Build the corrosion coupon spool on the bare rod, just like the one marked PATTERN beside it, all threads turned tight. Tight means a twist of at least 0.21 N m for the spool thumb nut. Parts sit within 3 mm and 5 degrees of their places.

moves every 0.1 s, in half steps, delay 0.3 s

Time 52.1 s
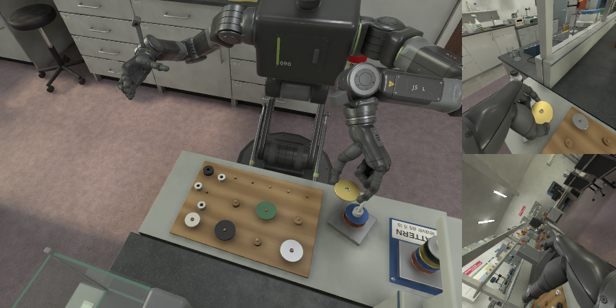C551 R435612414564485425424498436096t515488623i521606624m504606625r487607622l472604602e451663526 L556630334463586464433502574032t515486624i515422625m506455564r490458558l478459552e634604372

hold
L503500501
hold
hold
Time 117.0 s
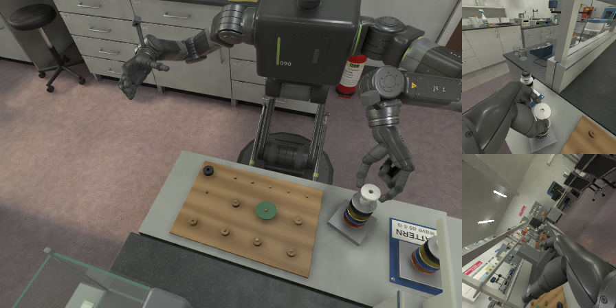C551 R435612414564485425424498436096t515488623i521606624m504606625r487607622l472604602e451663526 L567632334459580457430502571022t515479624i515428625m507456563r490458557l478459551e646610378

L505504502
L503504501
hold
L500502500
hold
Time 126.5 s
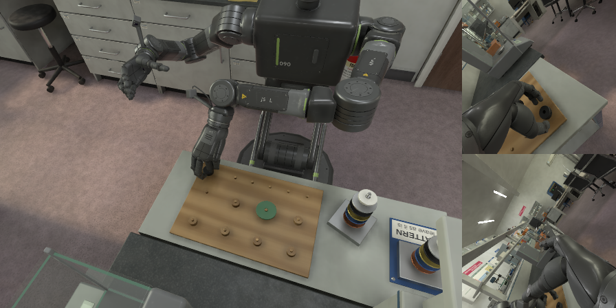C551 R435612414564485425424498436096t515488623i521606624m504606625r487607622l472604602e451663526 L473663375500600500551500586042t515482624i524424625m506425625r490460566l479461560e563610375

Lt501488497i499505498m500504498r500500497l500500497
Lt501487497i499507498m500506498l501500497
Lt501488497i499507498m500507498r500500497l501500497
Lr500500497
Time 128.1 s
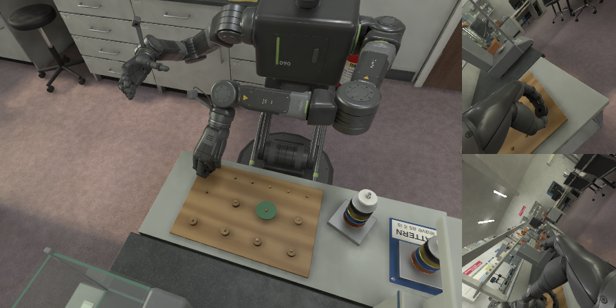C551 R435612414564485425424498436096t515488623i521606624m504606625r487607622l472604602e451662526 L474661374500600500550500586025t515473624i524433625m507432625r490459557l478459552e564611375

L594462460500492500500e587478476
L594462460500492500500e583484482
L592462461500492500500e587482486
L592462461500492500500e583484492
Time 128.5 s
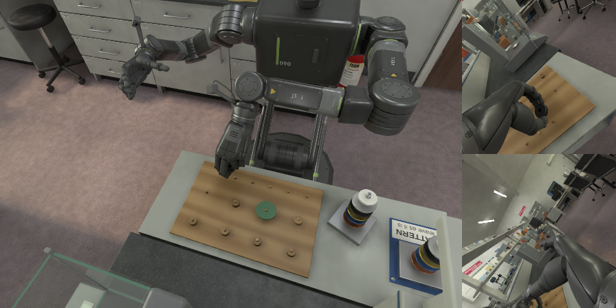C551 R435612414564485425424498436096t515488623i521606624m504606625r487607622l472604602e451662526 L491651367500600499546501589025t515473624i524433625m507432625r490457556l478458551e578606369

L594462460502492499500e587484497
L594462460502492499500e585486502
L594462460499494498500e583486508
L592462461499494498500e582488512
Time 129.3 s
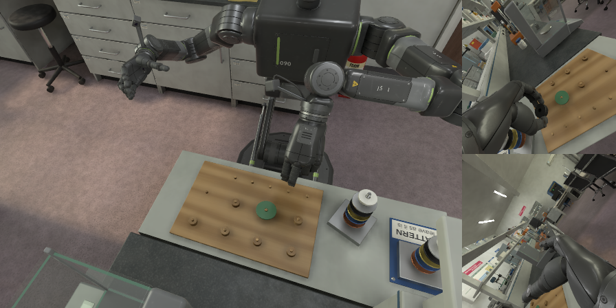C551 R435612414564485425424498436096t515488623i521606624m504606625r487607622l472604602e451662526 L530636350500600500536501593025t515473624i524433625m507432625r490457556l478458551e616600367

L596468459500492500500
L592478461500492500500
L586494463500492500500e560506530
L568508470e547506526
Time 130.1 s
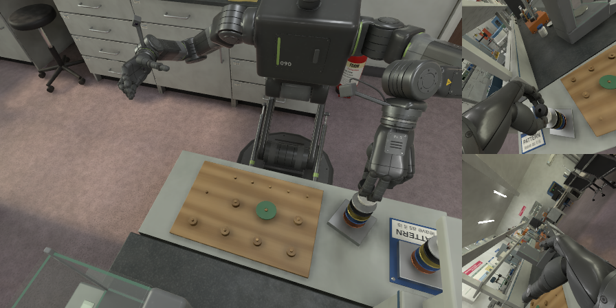C551 R436612414564485425424497436096t515488623i521606624m504606625r487607622l472604602e451663526 L565628334499600500527501596025t515473624i524433625m507432625r490457556l478458551e645600378

hold
hold
hold
hold
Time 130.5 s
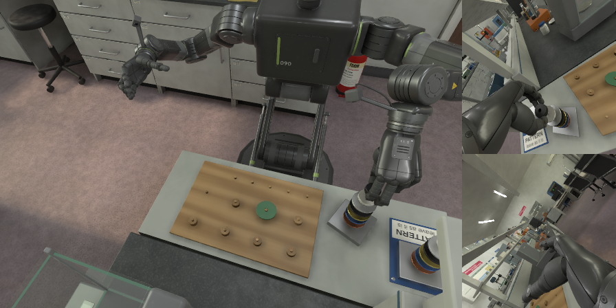C551 R435612414564485425424498436096t515488623i521606624m504606625r487607622l472604602e451663526 L567630333500600499526501597025t515473624i524433625m507432625r490457556l478458551e647601379

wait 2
L501500502501500502500
hold
L500502500
L500504500
L502506499
L503508501
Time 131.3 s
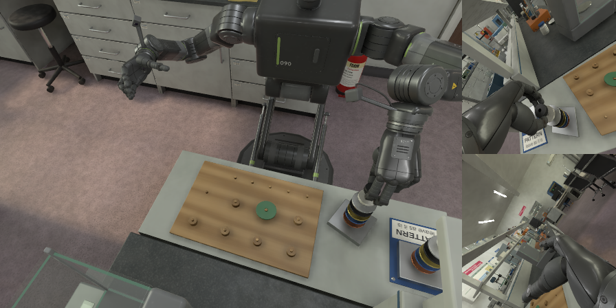C551 R435612414564485425424498436096t515488623i521606624m504606625r487607622l472604602e451662526 L567630333499600500526501597025t515473624i524433625m507432625r490457556l478458551e647602379

L503510501
L500510500
L500508500
L500506500
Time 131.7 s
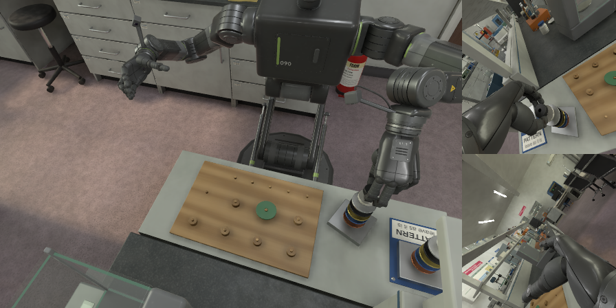C551 R435612414564485425424498436096t515488623i521606624m504606625r487607622l472604602e451662526 L567632333500600500526500597025t515473624i524433625m507432625r490457556l478458551e647602379

L502508499t502487497m499507498
L502506499i500505499
L500498500
L502498499
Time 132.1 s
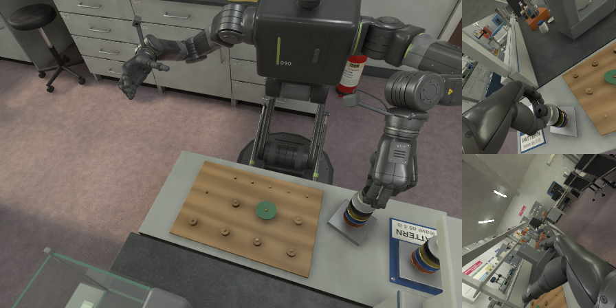C551 R435612414564485425424497436096t515488623i521606624m504606625r487607622l472604602e451662526 L567633333499600500526501597025t515473624i523433625m507433625r490457556l478458551e648603379

hold
hold
hold
hold
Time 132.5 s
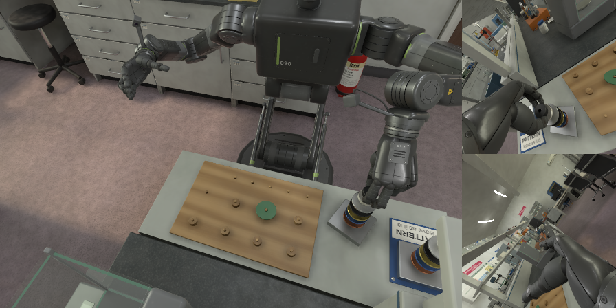C551 R435612414564485425424498436096t515488623i521606624m504606625r487607622l472604602e451663526 L567633333499600500526500597025t515473624i524433625m506433625r490457556l478458551e648603379

Rt501500500i500501500 Lt501489497i499504499m500505498
Rt520512503i501507497m500504500r500501500
Rt550542495i502517492m500514497r499509497l499502499
Rt558571477i504531479m500534488r498516493l495508495
Rt532587458i504529478m500533485r496529483l491514489
Rt492576456i503519484m501527483l491514486
Rt478546472i502509491m501514488r497519485l494509490
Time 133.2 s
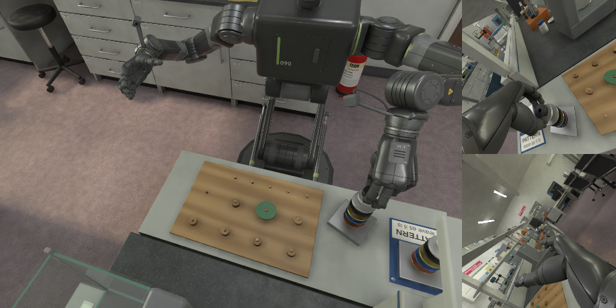C551 R435612414564485425424498436089t553513623i522616620m504617624r487612620l471606602e451662526 L567633333499600500526500597025t515473624i524433625m506433625r490457556l478458551e648603380

Rt484519487m500508492l497504495
Rt495502501i496490509m499493506r499502497
Rt497485510i491460524m499455522r501471518l499492505
Rt489470513i491429524m500409506r504422514l506456514
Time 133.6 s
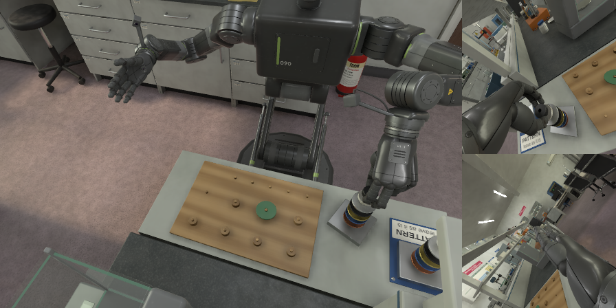C551 R435612414564485425424498436030t561600576i526639602m505651605r483642601l462619591e451662526 L567633333499600500526500597025t515473624i524433625m506433625r490457556l478458551e648603380

Rt476459506i496429512m502408466r507405475l514426493
Rt468458494i500450499m503444450r506433448l514435465
Rt477471492r503476459l518471457
hold
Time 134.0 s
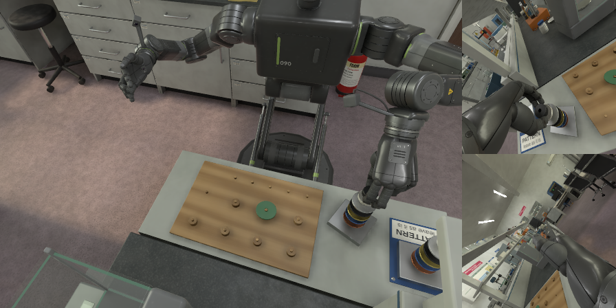C551 R435612414564485425424498436000t550581588i516583629m503578621r485584619l463588604e451662526 L567633333499600500526500597025t515473624i524433625m506433625r490457556l478458551e648603380

Rt494497498m500499496r500500494l501500493
R504500499t498498499i500498499l500500498 L502500499500504500500
R515502490499498507500 L501500497502516499500
R532508478497496514500t499499500i500499500 L501500497502528499500
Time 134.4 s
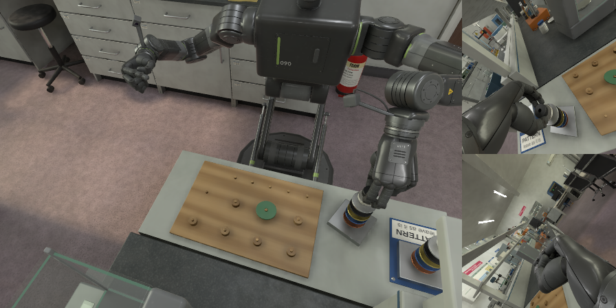C551 R435612414564485425424498436000t523546581i517550625m506544576r490540570l478539561e451662526 L567633333499600500526500597025t515473624i524433625m506433625r490457556l478458551e648603380

R555516465496492523500 L501500497500538500500
R572524454495490530500 L502500499500548500500t500486496
R582526446495490535500 L500500500500564500500t500485496i499505499m500505498
R585526444495488536500 L499500498500576500500t500483495i499507499m500506498
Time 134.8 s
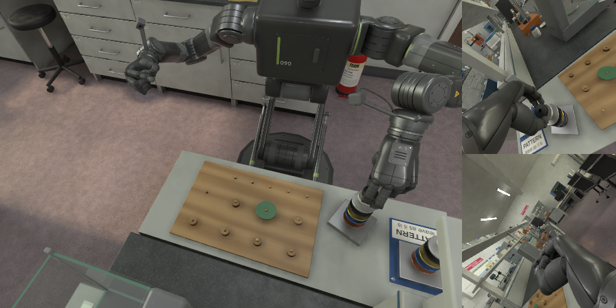C551 R440613411566488426425492434000t521544580i517547624m506543574r490540566l478539560e451663525 L567633333500600501539500592025t516474624i524433625m506433624r490457556l478458551e649604380

R585528444495488536500e453478469 L501500497500582500500
R583528445495488536500e446472463 L501500497500584500500
R583528445495490536500e447478450 L499500498500584500500t499484495
R585528444495490536500e463502429 L499500498500584500500
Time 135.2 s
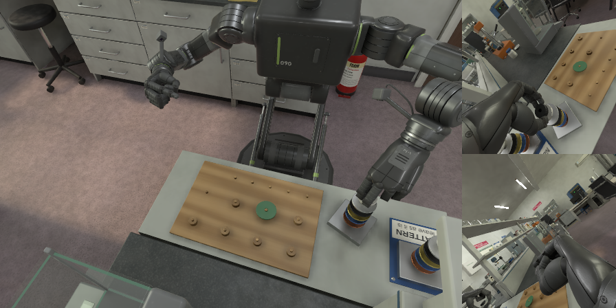C551 R457619400573503432435472429000t521544580i517548624m506543574r490540566l478539560e446664519 L567633333501600501576499565025t516473624i524433625m506433624r490457556l478458551e652607382

R585528444495488536500e483528414 L500500500500584500500
R583526445495488535500e498542404 L500500500500584500500
R583526445495488535500 L499500498500584500500
R585528444495490536500 L499500498500584500500t498489498i499505499m500504499
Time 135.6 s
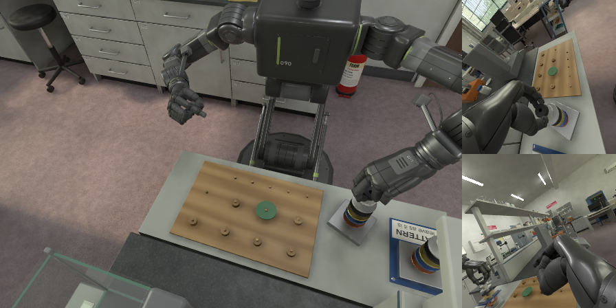C551 R475626389575520438451454426000t521544580i517548624m506543574r490540566l478539560e436661508 L567633333501600500599499511025t517473624i524433625m506434624r490457556l478458551e648610379

R585528444493490537500 L498500501499584498500t499497500i500502500m500501500e425488468
R586526446493488537500 L498500501499566498500t500501500i500499500m500499500
R588526445495488536500 L499500503499504498500t500501500
R588526445495488536500 L501502502501440497500t500502500i500498500m500498500
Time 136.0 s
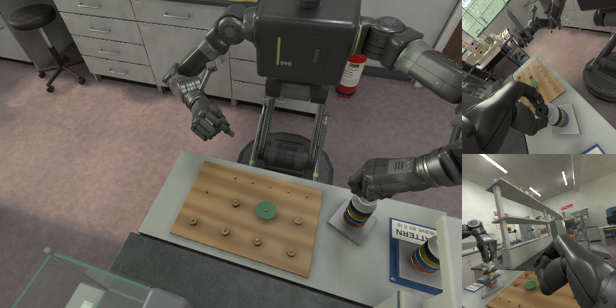C551 R493633377573537443471440425000t521544580i517548624m506543574r490540566l478539560e437669488 L567634333499600500588500453025t517473624i524432626m506433625r490457556l478458551e636611373

R589526449495490536500 L506500504499406498500t500502500i500498500m500497500
R591526448495490536500 L504496505500398500500t500503500i500497500m500496500e581498541
R589526447495488535500 L500496504500398500500i500497500r500501502l500501501
R586526446495488535500 L497496503500400500500t499502500m500498500r500502504l500502504
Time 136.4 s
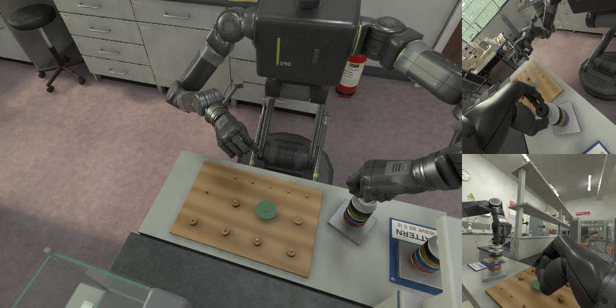C551 R510640365566553447495433426000t521544580i517548624m506543574r490540566l478539560e442673467 L567634332501600500592499461030t517475624i524430626m506432625r490457556l478458551e634610372

R586528446495488536500 L497498503498400501500t499502500r500501503l500501503
R588528445493490537500 L499498503498398501500m500499501r500501506l501501505e528478521
R588530445493490535500 L500496504501398502500t499501500r500501505l501501504
R584532447494490533500 L497496503501398502500m500499500r500501505l501501504
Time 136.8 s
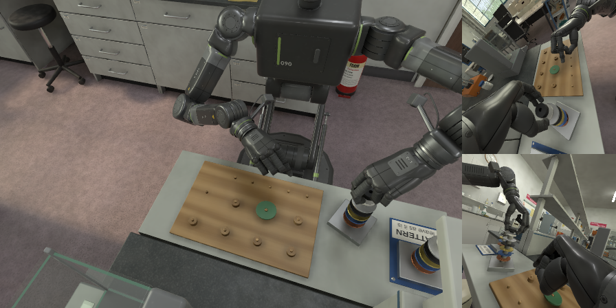C551 R528647354555567450518432429000t521544580i517548624m506543574r490540566l478539560e451673447 L567634333501600500595498532036t516478624i524427626m506428625r490459559l478460553e649609380

R573534451496490527500 L497496503500396500500r500500502
R558538457497494520500 L496498501500396500500r500500502l500500502
R541542462498496512500 L496498501500396500500e441474466
R529542469 L496496501499398498500
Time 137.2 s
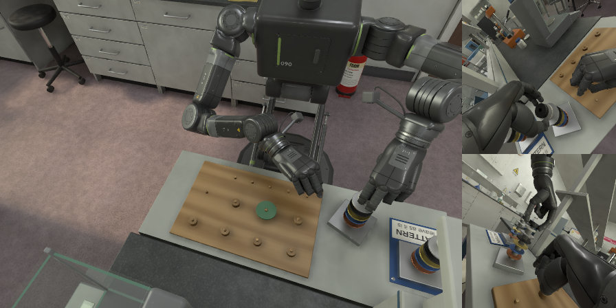C551 R546654343540577450541436435000t521544580i517548624m506543574r490540566l478539560e462669430 L567634333500600501550499587037t515479624i524427626m506427625r490460565l479461558e651605382

R519538477 L497496503499398498500e420458468
R513528484 L497498503499406498500e425442479
R508512493 L501496502499440498500
R502504499
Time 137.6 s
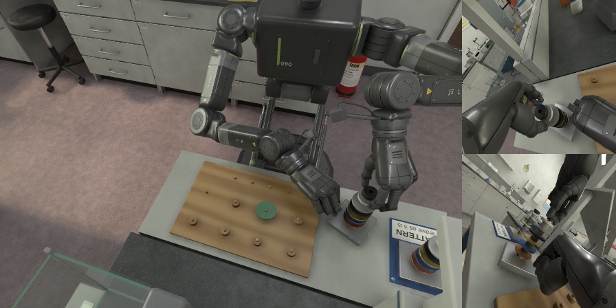C551 R554663335536579451547439436000t521544580i517548624m506543574r490540566l478539560e470667423 L567634333499600500480499598037t515479624i524427626m506427625r490460566l478461560e640600375

hold
L499498503
hold
hold
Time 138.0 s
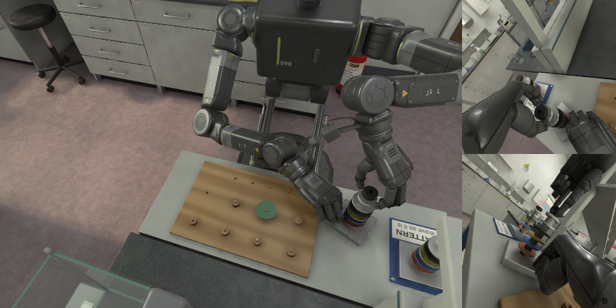C551 R555666333536579450547439436000t521544580i517548624m506543574r490540566l478539560e473668423 L567634333500600500447500585037t515479624i524427626m506427625r490460566l478461560e630593373

R499496503
R497494503 L496498506
Le498494501
L497496503
hold
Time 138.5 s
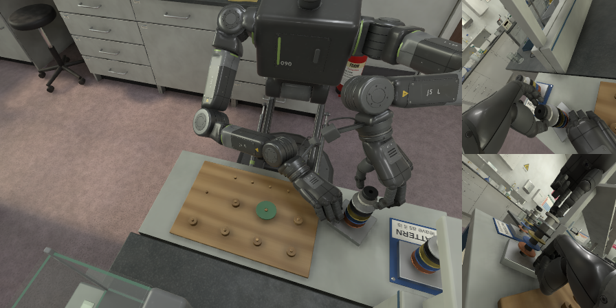C551 R555666333536579450547439436000t521544580i517548624m506543574r490540566l478539560e472668423 L567634333500600500447500585037t515479624i524427626m506427625r490460566l478461560e630593373

hold
hold
R499500503
R499506503
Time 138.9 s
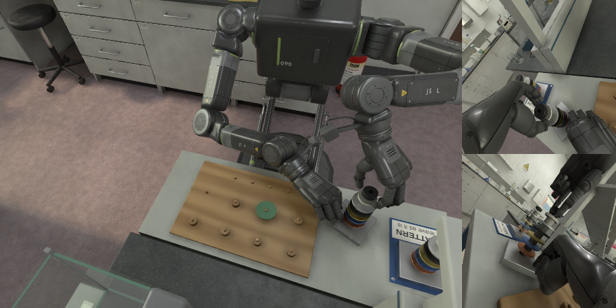C551 R555666333536579450547439436000t521544580i517548624m506543574r490540566l478539560e472668423 L566634333500600500447500585037t515479624i524427626m506427625r490460566l478461560e630592373

R498512505
R498514505
R497516503
R499520503
R498522501
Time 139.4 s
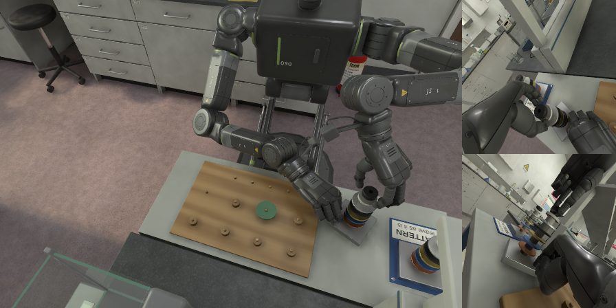C551 R555667334536579450547438437000t521544580i517549625m506543574r490540566l478539560e472668424 L566634333500600500447500585037t515479624i524427626m506427625r490460566l478461560e630592373

R498524501
hold
hold
hold
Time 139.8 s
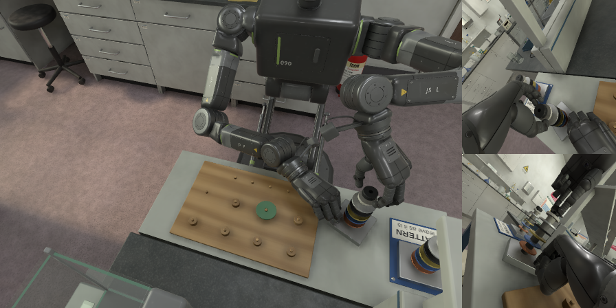C551 R555667334537578449546437437000t521544580i517552626m506543574r490540566l478539560e472669425 L566634333500600500447500585037t515479624i524427626m506427625r490460566l478461560e630592373

R500524500
R500526500i501494498 L503498501t500497500i500504499m500502500e501488504
Lt500495500i500506499m500508500
R499526498i502491497 Li500505500m500509500
R499526498i502489497 Lt500496500i500504500m500504500
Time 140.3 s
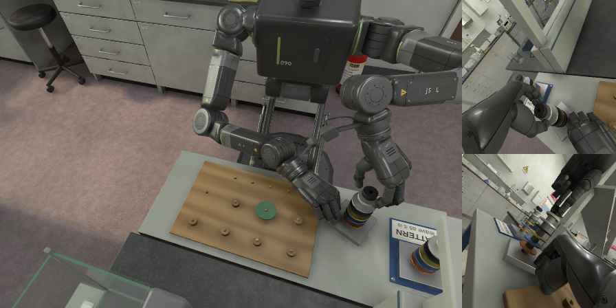C551 R555667334537578449546437438000t521544580i516553626m506543574r490540566l478539560e472669425 L566634333500600500447500585037t515479624i524427626m506427625r490460566l478461560e629592373

R499528498i502489496 Lt500496500i500499500m500498500
Ri501491497 Lt500497499i499501500m500502499
Ri501490496 Lt500491498i499504499m500506498r500500498l501500498
Lt500489497i499506499m500508498r500500497
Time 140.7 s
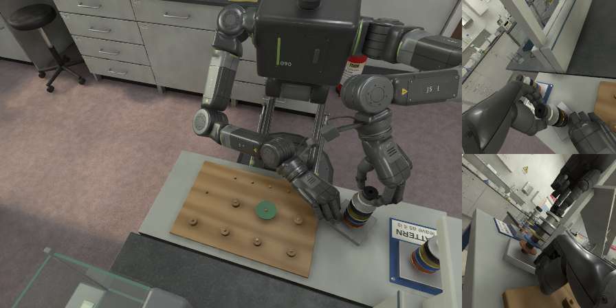C551 R555667334537577449546437438000t521544580i517552626m506543574r490540566l478539560e472670425 L567634333500600500447500585028t515475624i524432625m506432626r490460566l478461560e630590373

Ri502489496 L500498500500506500500m500506498r500500497l501500497
L500498500501546502500t501489497i499506499m500506498r500500497
L500498500501588502500r500500497l501500497
L501498502500612500500r500500497e589522540
Ri502489496 L500498500500616500500r500500497l500500498
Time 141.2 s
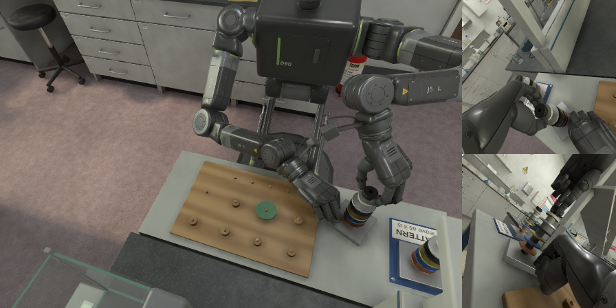C551 R555667334537577449546437438000t521544580i517550625m506543574r490540566l478539560e472670425 L567634333500600500451500587025t515473624i524433625m506433625r490460563l479461557e630591373

L498498501500612500500t500487497m500506498r500499497l500500498
L498498501500608500500t499485496i499508498m500508498l500499498
L498498501498606501500t499484496r500499498l500499498
Ri502489496 L498498501499602503500
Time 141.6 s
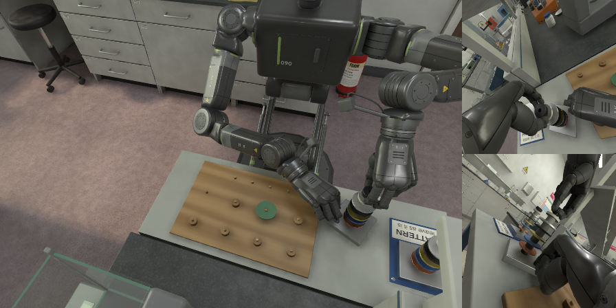C551 R555667334537577449546437438000t521544580i517549625m506543574r490540566l478539560e472669425 L567634333500600501526499597025t516473624i523433625m506434625r490460559l479461554e646595380

L500498500500602500500r499499498l500499499
L497498499500602500500
L498498501500602500500
R499530503 L498498501500610500500
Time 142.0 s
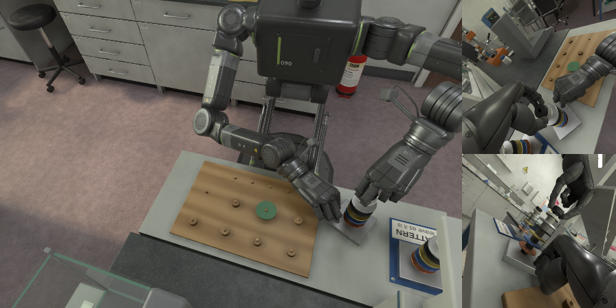C551 R555667334537577449546437438000t521544580i518550625m506543574r490540566l478539560e472669425 L567634333500600501584499554025t516473624i523433625m506434625r490459557l479460552e653602383

Ri501488495 L498500501500616500500t500489497i500505498m500505498r500499500
L498500501500618500500t500498500i500501500m500501500r500499500
Ri502487495 L498498501500590500500t500501500i500499500m500499500r500501500
L498498501499506498500t499502500i499499500m500499500r500501500
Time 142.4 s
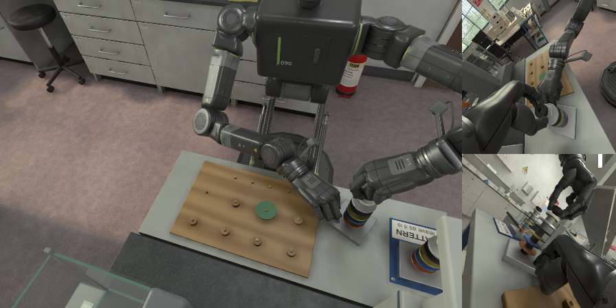C551 R555667334537577449546437438000t521544580i518550625m506543574r490540566l478539560e472669425 L567634333501600500598499481025t516473624i523433625m506434625r490458556l478459551e645606377

Ri502485494 L501500502499428496500t499502500i500498500m500498500e565498528
L503498503499390498500t499501500i500497500m500497500
L503498503500386500500t500504500i500495500m500494500r500500502l500501502
Ri501484493 L499498503500388500500t500503500l500501504e567484544
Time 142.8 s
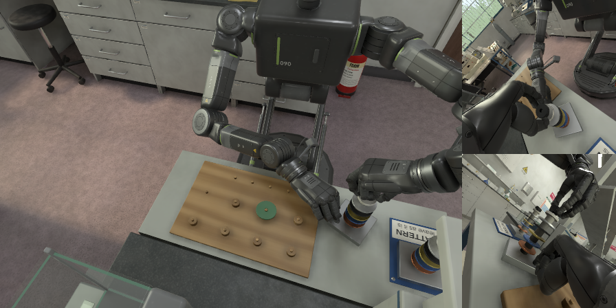C551 R554667334537577449546436438000t521544580i520550626m506543574r490540566l478539560e472670425 L566634333500600500587500451029t516477625i523432625m506433625r490459556l478459551e632608371

L498498501498394501500r500501506l500501503
L498498501498396501500r500501504l501501505
L499498503499398503500l501501504
Ri504484493 L496498501501396502500r500500502l501500504
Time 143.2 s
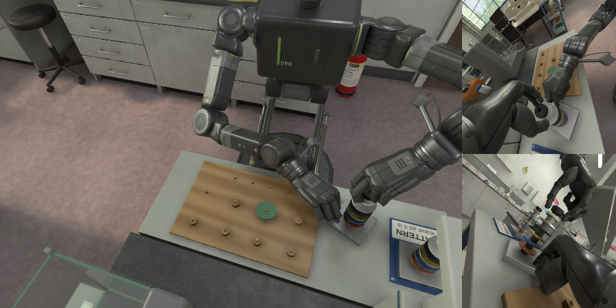C551 R555667334537577449546437438000t521544580i517550625m506543574r490540566l478539560e472670425 L567634333501600501596498528037t516480625i523427625m506427626r490459559l478460554e649606380

Ri504483493 L496498501500396500500r500500502l500500502e472468485
L496498500500392500500r500500502
L497498499500388500500r500500502
L497500499500382500500t499494500i500505500m500505500r500500502e416466458
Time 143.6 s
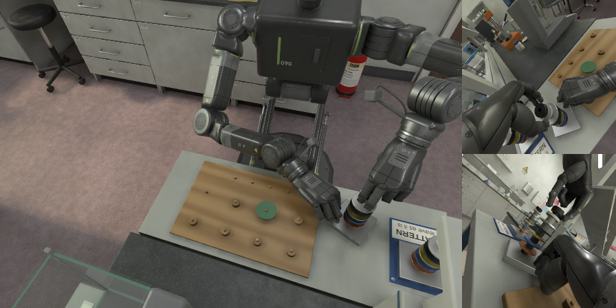C551 R555667334537577449546436438000t521544580i517550625m506543574r490540566l478539560e472670425 L567634333500600501553499585038t516480625i523427625m506427626r490460563l479461559e652602383

L497498499501382497500i500510500e407458462
L498496501501408497500t500495500i500505500m500506500e421456476
L499496503501450497500t500498500i500505500m500506500
Lt501497499i500502499m500502499
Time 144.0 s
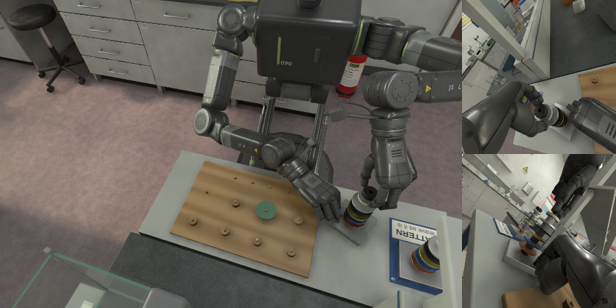C551 R555667334537577449546436438000t521544580i517549625m506543574r490540566l478539560e472669425 L567634333499600500476499597032t515477625i523430625m506429626r490460566l478461559e640595377

Lt501491498i500505499m500503498r500500498l501500498
Lt502485496i499507498m500506497r500500497
R497530503 L499498503500508500500t502482495i498509497m500507497r500500497l501500497
L498498501500546500500r500500497
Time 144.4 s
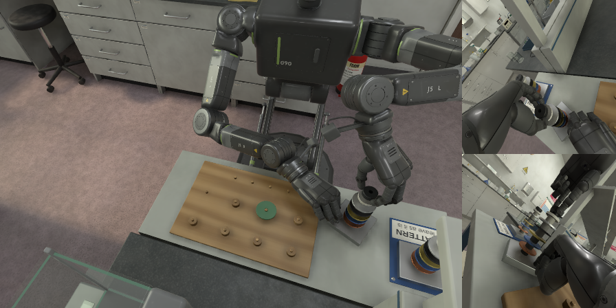C551 R555667334537577449546436438000t521544580i517549625m506543574r490540566l478539560e472669425 L567634333500600500447500585027t515475624i524434625m506433626r490460566l478461559e630590373

L500498500500588500500i498510498m500508498r500500497l501500497e574516528
L501498502500612500500r500500497
L501498502500616500500t500485496i499509498m500506498r500500497l500500498
Ri504484493 L498500501500612500500t500484496i499510497m500507497r500499497l500500498
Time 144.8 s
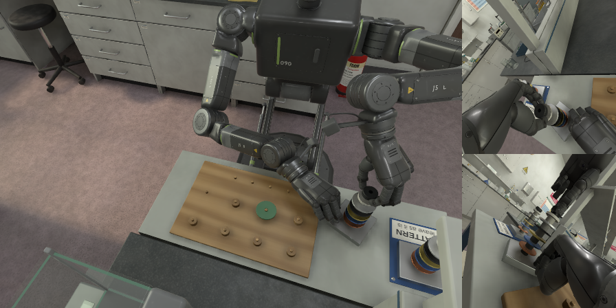C551 R555667334537577449546437438000t521544580i517549625m506543574r490540566l478539560e472669425 L567634333500600501466499594024t515473624i523434625m506433625r490460562l479461556e633591374

L498498501501608502500l500499498e553530530
Ri504484492 L500498500501604502500t499483495r500499498
L500498500499600503500l500499499
Ri504483492 L498498501501598502500
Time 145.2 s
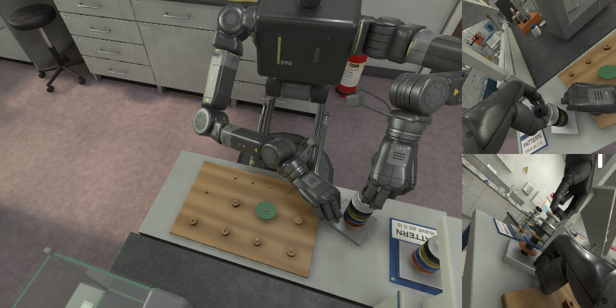C551 R555667334537577449546437438000t521544580i517549625m506543574r490540566l478539560e472669425 L567634333501600501544499590024t516474624i524434625m506434625r490460558l479461553e649597381

Ri503485493 L498498501501598502500r499499499l500499499e478534479
L497498499500602500500
Ri503484493 L497498499500610500500
Ri503484493 L497498499502614499500t499488497i499507498m500505498
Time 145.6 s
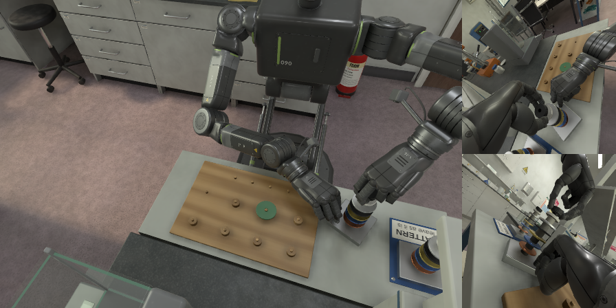C551 R555667334537577448546436438000t521544580i517550625m506543574r490540566l478539560e472669425 L567634333501600500592499539024t516473624i524434625m506434625r490459557l479459552e652602383

L498498501502616499500t500497500i500502500m500501500
Ri504483493 L498498501500596500500t500501500i500499500m500499500e413492462
L498498501500516500500t500501500i500499500m500499500
Ri504481492 L499498503502436499500t499502500i500498500m500498500
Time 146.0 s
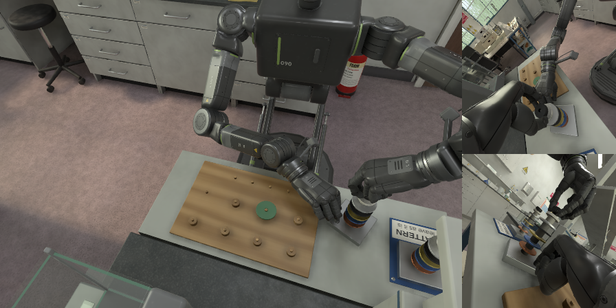C551 R555667334537577448546436438000t521544580i517550625m506543574r490540566l478539560e472670425 L567634333501600500593499463025t516473624i524434626m506434625r490458556l478459551e641607375

Ri505479491 L503500503502392499500t499502500i500498500m500497500e591500543
L501498502500384500500t500505500i499494500m500495500r500500502l500501502
Ri504482492 L499498503500388500500t500503500i499495500m500496500r500500504l501502503
L495498504500392500500r500501503l501502505
